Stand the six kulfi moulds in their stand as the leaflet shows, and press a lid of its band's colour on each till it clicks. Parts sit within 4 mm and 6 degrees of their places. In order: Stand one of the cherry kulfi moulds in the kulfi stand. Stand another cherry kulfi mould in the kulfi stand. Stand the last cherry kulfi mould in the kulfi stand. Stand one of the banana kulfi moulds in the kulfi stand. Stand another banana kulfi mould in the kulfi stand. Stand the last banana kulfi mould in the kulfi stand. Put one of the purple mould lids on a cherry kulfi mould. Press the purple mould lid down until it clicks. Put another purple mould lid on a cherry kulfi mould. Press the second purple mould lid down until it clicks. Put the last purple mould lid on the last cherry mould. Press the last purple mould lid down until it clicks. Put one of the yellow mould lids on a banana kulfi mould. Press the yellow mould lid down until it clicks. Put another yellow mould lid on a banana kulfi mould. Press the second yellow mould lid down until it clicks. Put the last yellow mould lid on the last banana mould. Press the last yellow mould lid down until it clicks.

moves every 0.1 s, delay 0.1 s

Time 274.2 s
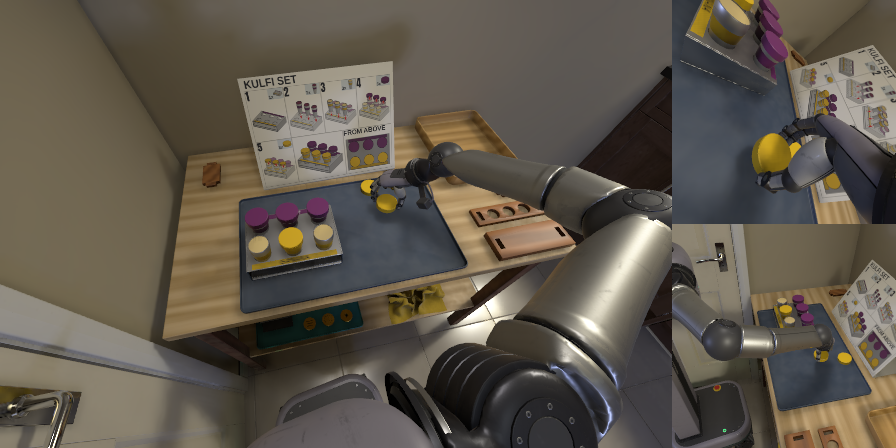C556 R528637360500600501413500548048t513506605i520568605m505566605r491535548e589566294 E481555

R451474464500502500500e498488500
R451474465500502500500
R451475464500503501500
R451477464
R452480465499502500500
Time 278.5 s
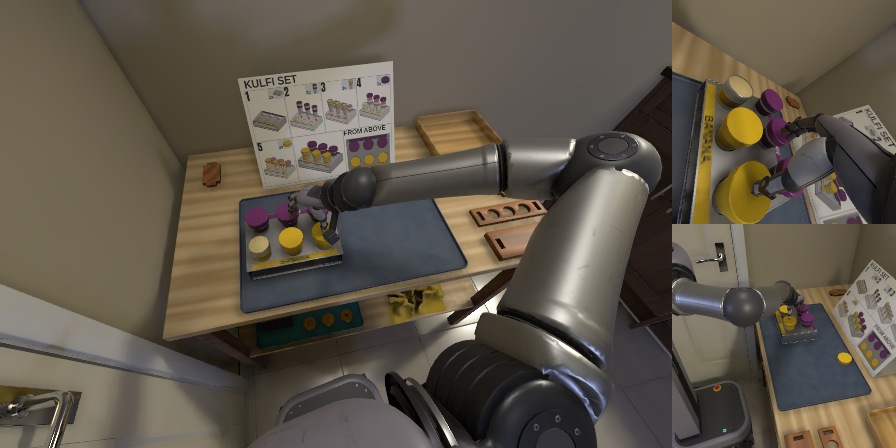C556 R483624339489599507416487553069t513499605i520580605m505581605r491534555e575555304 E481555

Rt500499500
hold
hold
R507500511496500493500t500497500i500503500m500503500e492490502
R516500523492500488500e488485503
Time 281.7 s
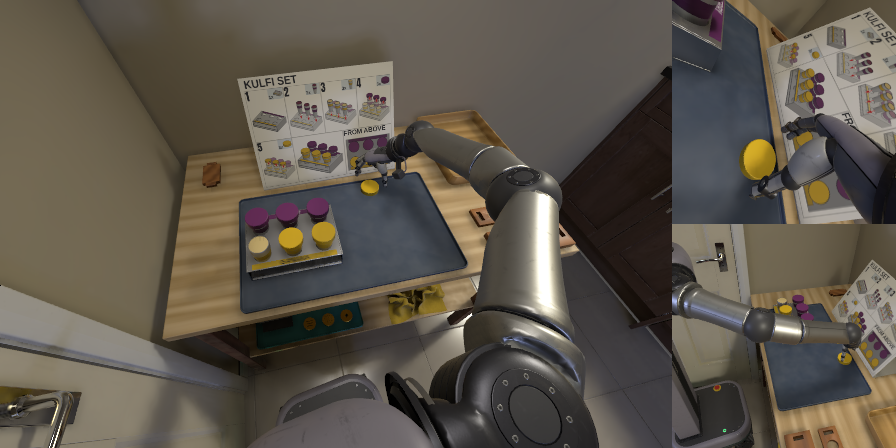C556 R524644389500600500415500553075t513495605i520583605m505583605r491534555e566576312 E481555

R499523498i500495500m500495500
R499520499t499504500i500495500m500495500
R499512499t499504500i500495500m500495500
Rt500504500i500495500m500495500
Rt500504500i500495500m500495501
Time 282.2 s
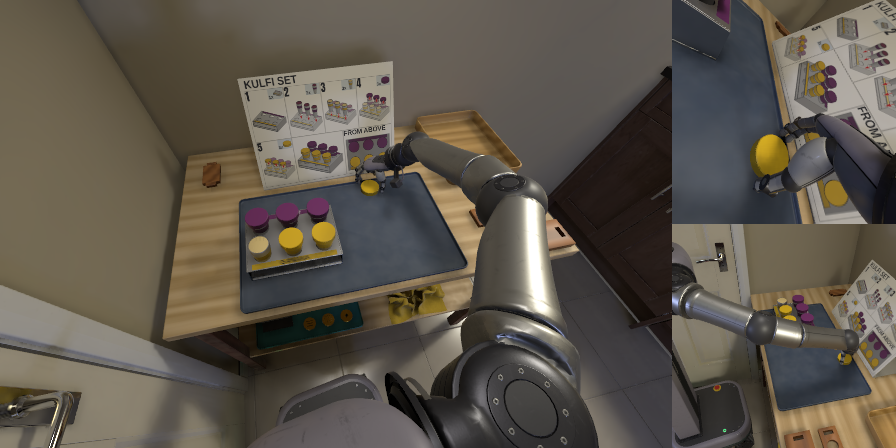C556 R524651389499600501415499553060t512502605i520574605m505576605r491534555e564580313 E481555

Rt500504500i500495500
Rt500504500i500495500m500495500
Rt500504500i500495500m500495500
Rt500499500i499500500
Ri500501500m500495501
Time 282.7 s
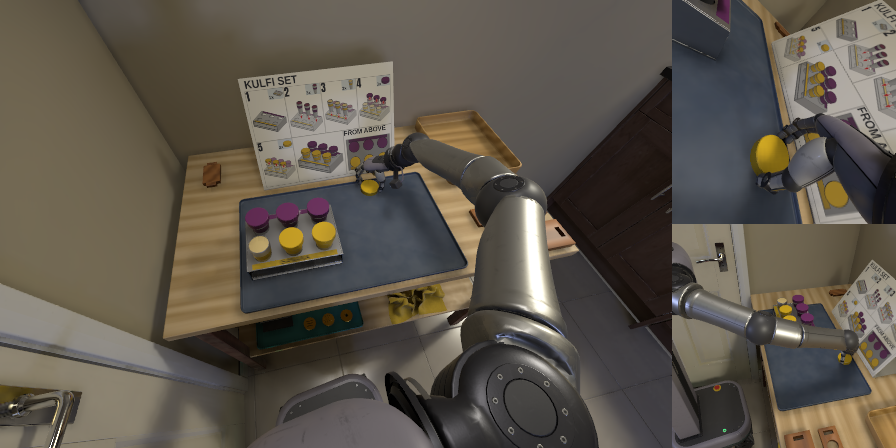C556 R524651389499600501415498553055t512505605i520570605m505574605r491534555e564580313 E481555

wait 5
Rt500504500i500498500m500498500
Rt501513500i499494500m500494500r500500498
Rt501520498i499490499m500490499
Rt501519498i499489499m500489499r500500498
Rt502519497i499485498m500491499r500500498
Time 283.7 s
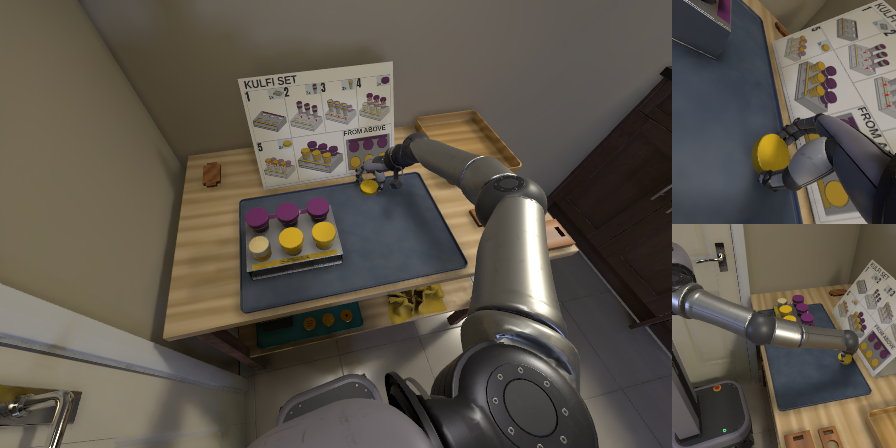C556 R524652389499600501415499553048t512510605i520570605m505570605r491534553e564580313 E481555

Rr500500498
Rr500500498
R500500498r500500498
R499490496
R495478493r500501498
R484467485
R473463475t502519497i499488498m500491498r500501498e518473492
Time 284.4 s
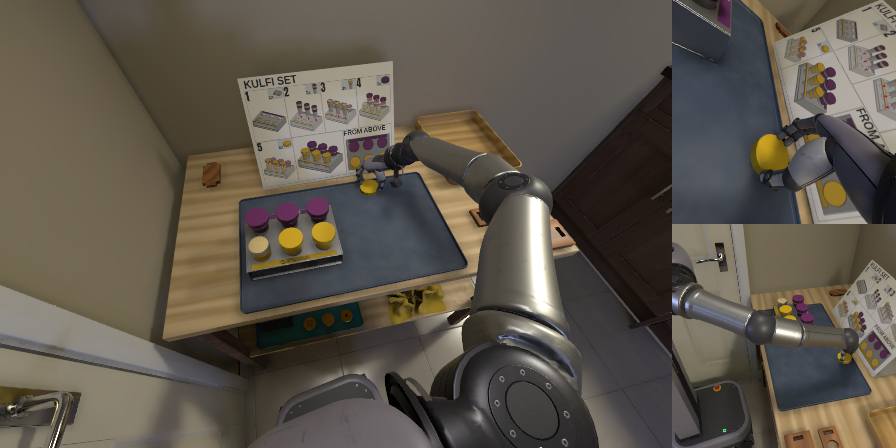C556 R523647387500600500415500553037t513515604i520563605m505567605r491535550e566575311 E481555

R465462467t501513497i499492499m500490498r500501498
R461462463t500510498i500493500m500491499
R465468467t498495503i501501502m500499502r500498507
R478480479t498493504i501501502m500499503
Rt499496503i501499501m500498502
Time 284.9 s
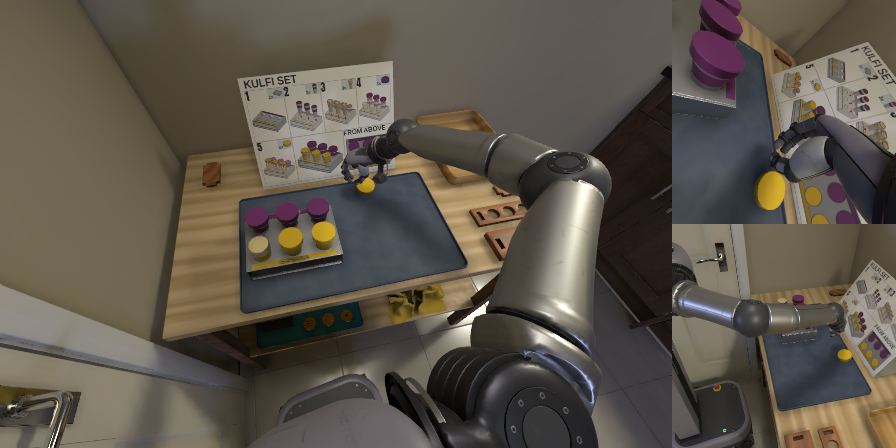C556 R509632374500600501415499553012t513530603i520553605m505556604r491534551e572563308 E481555

Rt500502500i500496500m500496500
Rt500505500i500495500m500495500
Rt500505500i500495500m500495500
Rt500504500i500495500m500495500
Rt500504500i500495500m500495500
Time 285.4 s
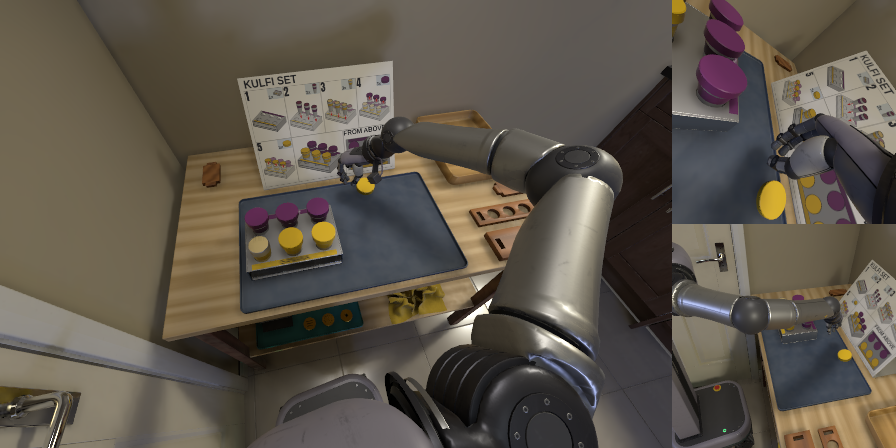C556 R507631373500600500415500553004t513531605i520547605m505550605r491534555e572563308 E481555

Rt500501500i500498500m500499500
R503502503502497500500t500488500i500512500m500510500
R508507508503493500500t500479500i501523500m500519500
R513511513504489500500t500473500i500525500m500524500
R515513515505488500500t500472500i499527500m500526500
